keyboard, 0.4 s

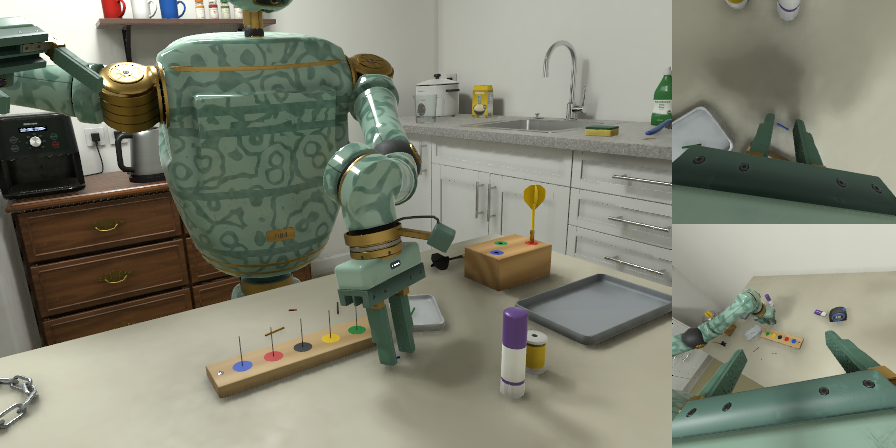R -328 -6 605, 78 54 -32, -46 14 -88, 110. L 57 321 561, 15 98 -14, -68 0 -73, 27. Camera 339, -2 27 96, 100 6 0

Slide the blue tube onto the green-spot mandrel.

L> r17 s1 k2 e18 j5 x3
